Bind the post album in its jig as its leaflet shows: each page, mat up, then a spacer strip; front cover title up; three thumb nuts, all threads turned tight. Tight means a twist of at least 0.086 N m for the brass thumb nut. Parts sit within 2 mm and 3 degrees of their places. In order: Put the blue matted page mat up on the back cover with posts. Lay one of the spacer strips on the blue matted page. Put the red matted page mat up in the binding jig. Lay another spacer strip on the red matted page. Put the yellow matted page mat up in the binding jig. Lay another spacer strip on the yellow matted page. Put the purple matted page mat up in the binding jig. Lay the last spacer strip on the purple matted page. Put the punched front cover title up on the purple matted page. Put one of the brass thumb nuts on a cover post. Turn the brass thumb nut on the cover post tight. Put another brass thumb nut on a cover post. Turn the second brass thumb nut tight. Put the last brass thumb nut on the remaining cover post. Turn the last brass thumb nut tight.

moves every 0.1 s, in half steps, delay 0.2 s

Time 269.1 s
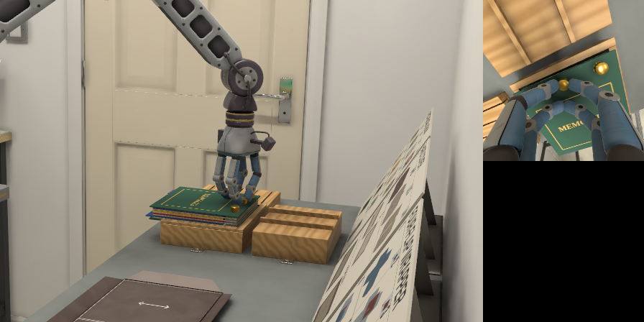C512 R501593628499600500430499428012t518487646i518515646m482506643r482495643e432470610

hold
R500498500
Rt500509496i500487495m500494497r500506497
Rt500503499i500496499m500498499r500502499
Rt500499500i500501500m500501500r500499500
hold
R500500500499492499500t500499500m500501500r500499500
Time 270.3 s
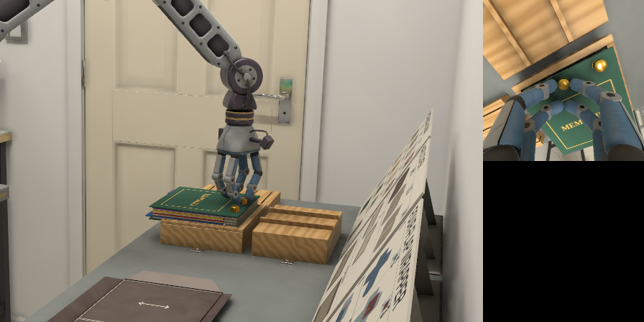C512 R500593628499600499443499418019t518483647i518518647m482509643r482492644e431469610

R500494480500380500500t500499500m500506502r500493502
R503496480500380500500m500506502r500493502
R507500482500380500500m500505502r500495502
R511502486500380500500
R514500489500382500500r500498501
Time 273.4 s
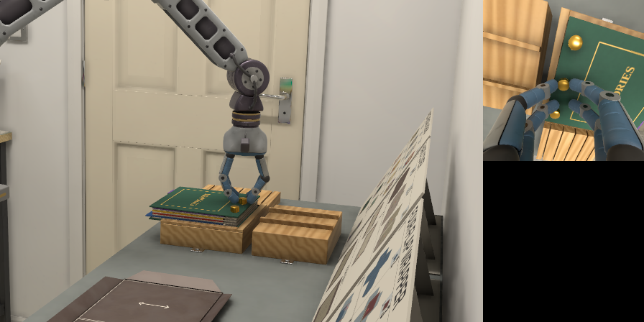C512 R504593629500600500400500498016t518485647i518516647m482516647r482485647e433472611

R507500499500550500500t500511495i500484493m500487494r500513494
R514500497500594500500t500512495i500484493m500487494r500513494
R517500494500614500500t500513494i500483493m500490495r500511495
R516500490500618500500t500513495m500492497r500509496
R514498486500620500500
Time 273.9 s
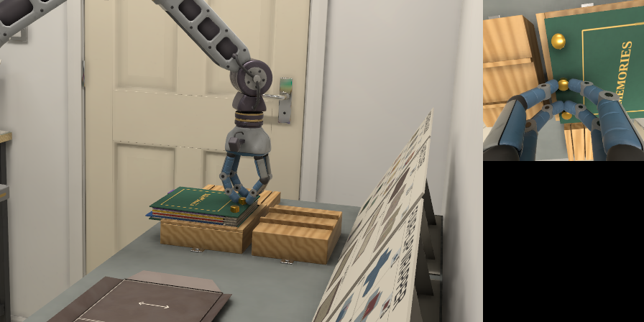C512 R506594629500600500410500544012t518486647i518514646m482506643r482494643e434473611

R509498483500620500500
R504500482500620500500
R501500482500620500500
R497500483500620500500
R493498484500620500500t501511495i500484494m500493497r500507497
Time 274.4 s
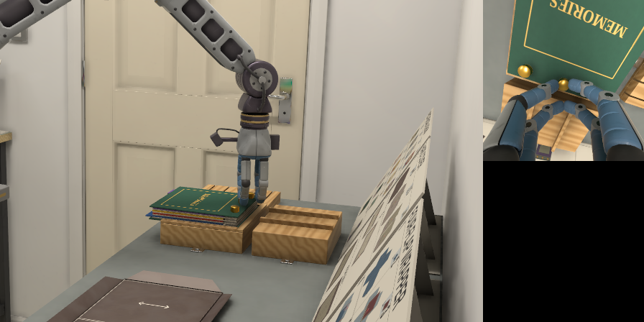C512 R508594625500600500489500599012t518487647i518515646m482506644r482495643e436474609

R489498486500620500500
R487500487500618500500
R484500490500618500500
R482498496500620500500
R483498500500620500500
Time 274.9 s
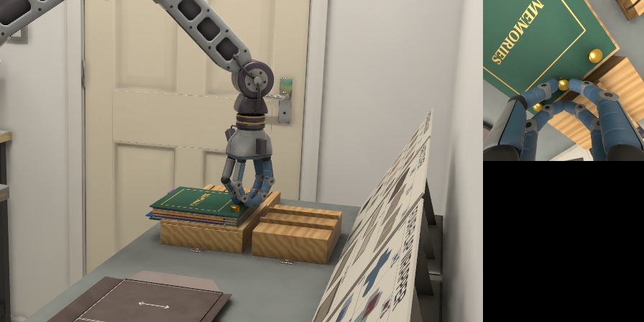C512 R506594621500600500590501544012t519486647i518515647m482506644r482494644e435472606

R482500504500620500500
R483500508500620500500
R484500510500620500500
R487500513500620500500
R491498517500620500500
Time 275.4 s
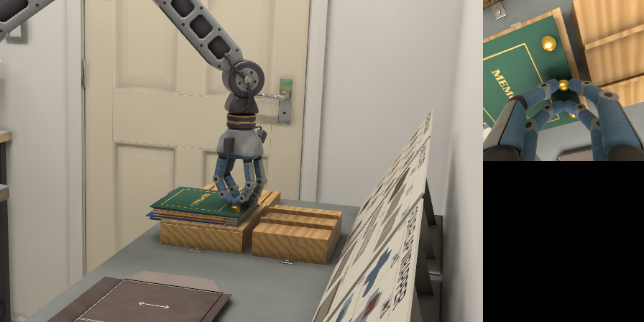C512 R501594621500600499578500438012t519486646i518515647m482506644r482494644e432469607

R496498518500620500500
R499500518500618500500
R503500517501618499500
R507500516500620500500
R510500516500620500500
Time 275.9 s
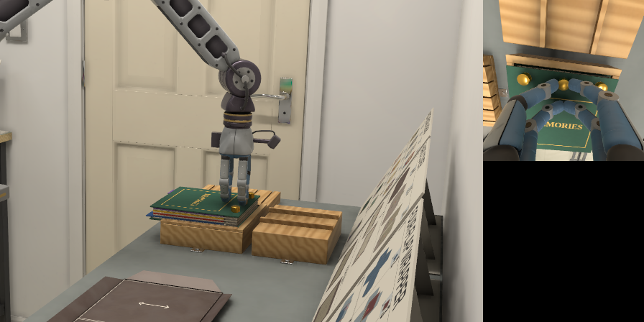C512 R499594626499600500479499402012t519486647i518515647m482506644r482494644e431469609

R513500513500612500500
R508500506500570500500
hold
R500498500500504500500
hold
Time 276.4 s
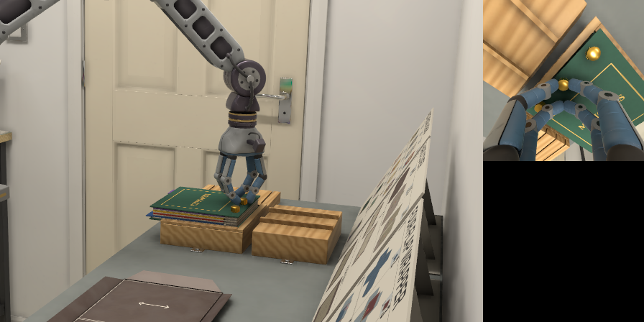C512 R502594629499600500412499453012t519486647i518514647m482506644r482494644e433471611

hold
Rt499509497i501488495m500494498r500506498
R500500500499498499500t500503499i500496498m500498499r500502499
Rt500499500i500501500m500501500r500499500
R499498501500492500500
R493498496500452500500t500499500m500501500r500499500
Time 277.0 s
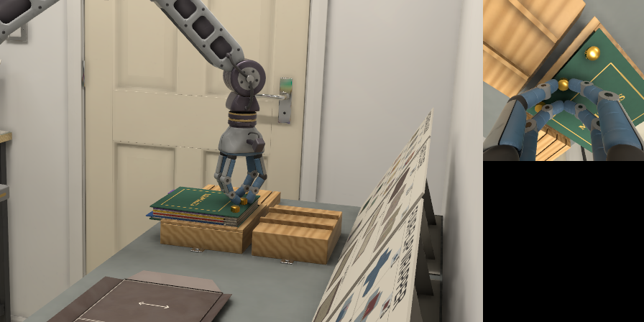C512 R502594629500600499412499453013t518486647i518515647m482507644r482494644e432471611

R489496489500406500500t500499500i500501500m500501500r500499500
R489494486500386500500t500497500i500503500m500503500r500497500
R492494483500382500500t500496500i500504500m500504500r500496500
R496494482500380500500i500503500m500506501r500494501
R500496480500380500500t500499500i500501500m500507502r500493502
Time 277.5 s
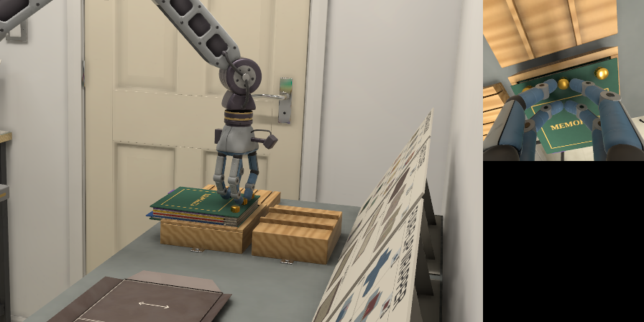C512 R500593627500600499462499408019t519483647i518518647m482509644r482491644e431469610

R504498482499380501500m500506502r500493502
R506498483499382501500m500505502
R510500484500382500500r500496501
R514500489500380500500
R517500492500380500500m500501500
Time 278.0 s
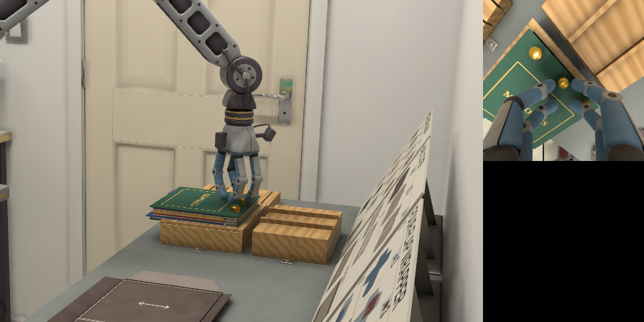C512 R500592622500600499566500425023t519481647i518520647m482517646r482483646e431468607

R518500496500380500500m500501500
R518500499500380500500
R518502504499380501500
R517500506500382500500
R514500511500382500500
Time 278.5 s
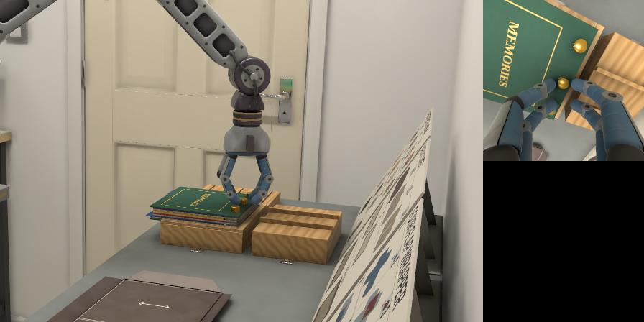C512 R505592620500600500596500527023t519481647i518520647m482519647r482481646e433470606

R511498514500380500500
R508502517500380500500
R506500517500382500500
R501500518500382500500
R496502518500380500500
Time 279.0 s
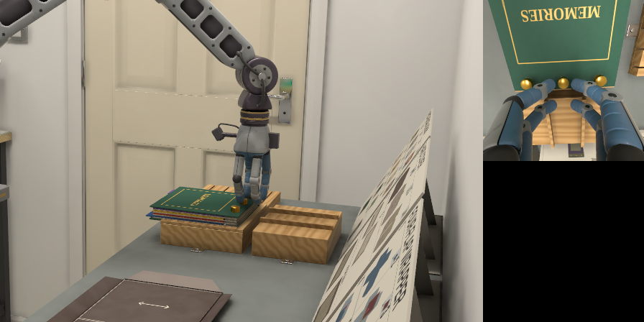C512 R508592624500600500518500598023t519481647i518520647m482519647r482481646e435473607

R493504518500380500500
R490504516500380500500
R486504511500382500500
R483506508500382500500
R483506506500388500500
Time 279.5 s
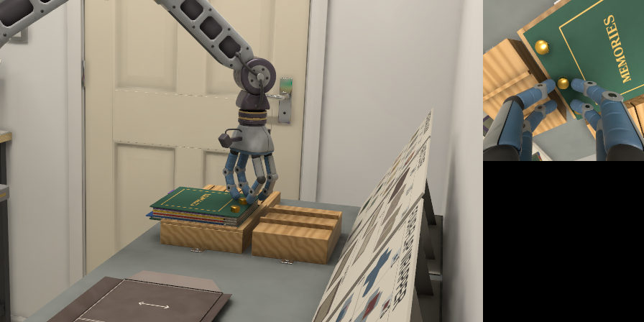C512 R507592628499600500426500567023t519481647i518520647m482519647r482481646e435473610

R490504501500430500500
R497502500500476500500
R500500500500496500500
hold
hold
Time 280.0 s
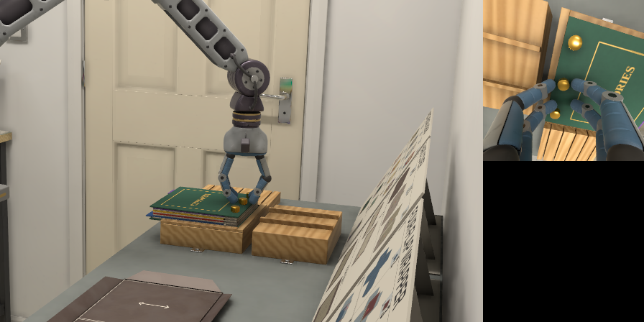C512 R504594629499600500400499498023t519481647i518520647m482519647r482481646e433472611

Rt500503499i500497499m500498500r500501500
Rt500506499i500494499m500495500r500505500
Rt500506500i500494500
Rm500495500r500505500
Rt500501499i500498499m500498499r500502499
R500502500500508500500t500505497i500492496m500493497r500507497
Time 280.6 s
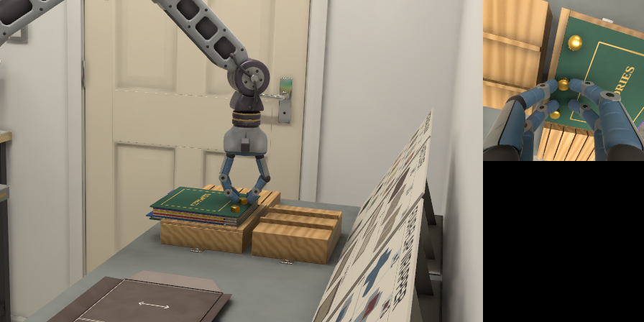C512 R504593629499600500400499498015t519485647i518516647m482515647r482485646e433472611

R507502499500550500500t500510495i500485493m500488494r500512494
R514500497500594500500t500511495i500484493m500486494r500513494
R516500493500616500500t500512496r500510496
R514500489500620500500i500485494
R513500487500620500500
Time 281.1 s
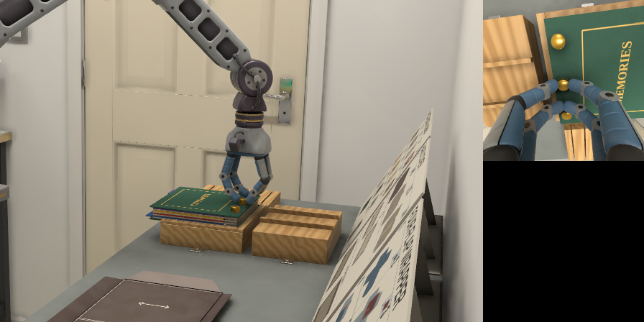C512 R506594629500600500410500544012t519486646i518514646m482506643r482494643e434473611

R509500483500620500500
R504500482500618500500
R501500482500618500500
R497500483500620500500
R493500484500620500500
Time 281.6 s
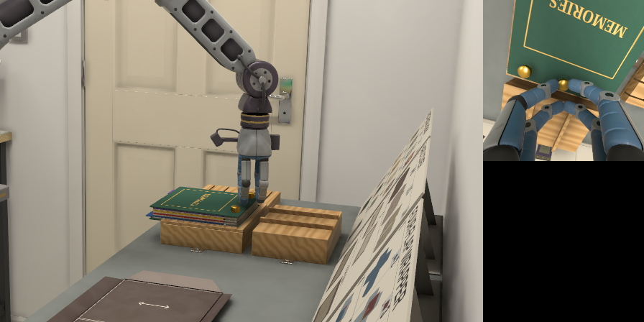C512 R508594625500600500489500599012t519486646i518514646m482506643r482494643e436474609

R489500486500620500500
R486500489500620500500
R483500491500620500500
R483500494500620500500
R482500499500620500500
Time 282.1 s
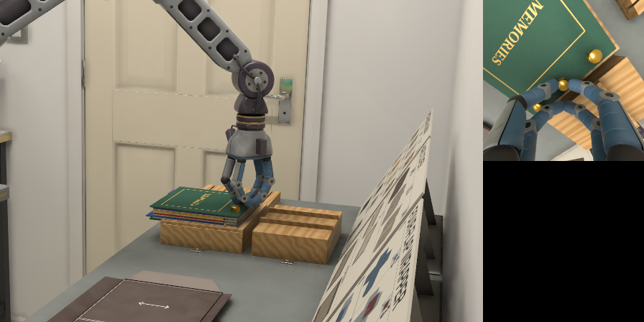C512 R506594621500600500590501543012t519486646i518514646m482506643r482494643e435472606

R482500504500618500500
R483500508500618500500
R486500511500620500500
R489500514500620500500
R491500517500620500500
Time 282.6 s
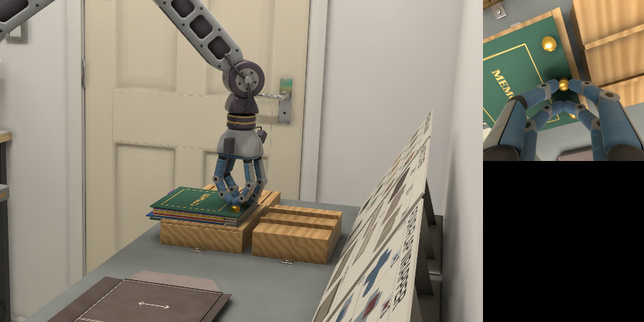C512 R501594621499600500585500447012t519487646i518515646m482506643r482494643e432469606

R494500517500620500500
R499500518500620500500
R503500520500620500500
R507500518500618500500
R510500516500618500500
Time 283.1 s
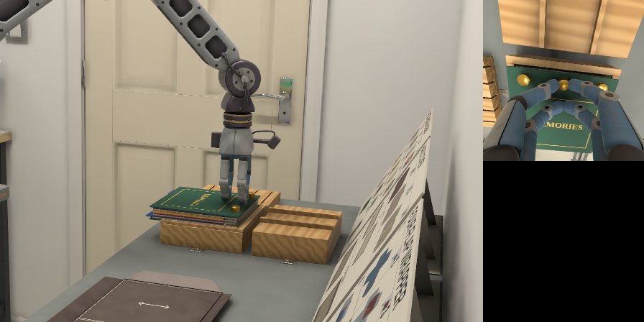C512 R499594626499600500478500403012t519487646i518515646m482506643r482494643e431469609

R511500511500610500500
R508500506500568500500
R503500503500524500500
hold
hold
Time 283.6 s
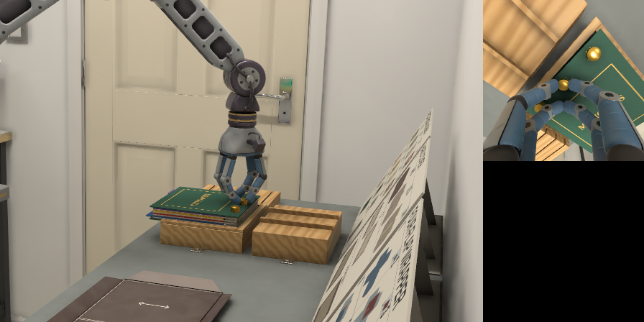C512 R502594629500600500412499453012t519487646i518515646m482506643r482494643e432471611

Rt500508497i500488496m500495498r500505498
Rt500503499i500496499m500498499r500502499
Rt500499500i500501500m500501500r500499500
R499500499500492500500
R493498496500450500500t500499500i500501500m500501500r500499500
R489496491500406500500m500501500r500499500
R489494486500386500500t500497500i500503500m500503500r500497500
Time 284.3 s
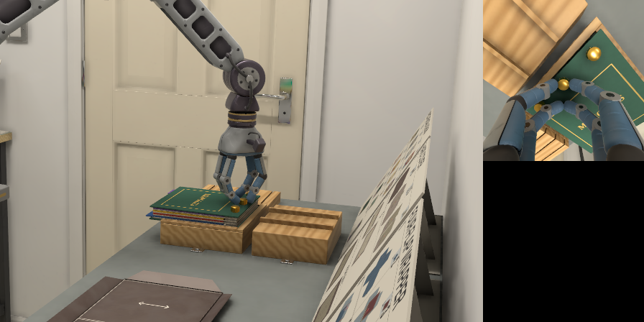C512 R501594629500600500415500447016t519485647i518516646m482507643r482492643e432471611

R492494483500382500500i500503499r500497500
R496494482500380500500m500503500r500497500
R500496480500380500500i500501500m500506502r500494502
R503498480500382500500t500499500i500499501m500507503r500493503
R507500482500382500500i500499501m500507503
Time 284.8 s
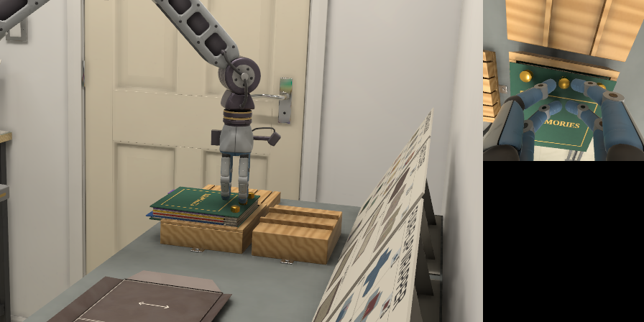C512 R499592625500600500506500400022t519482647i518520646m482510643r482489643e431468609

R511500486500380500500r500496502
R514500489500380500500m500503501r500497501
R517500492500380500500
R518500496500380500500
R518500499500380500500
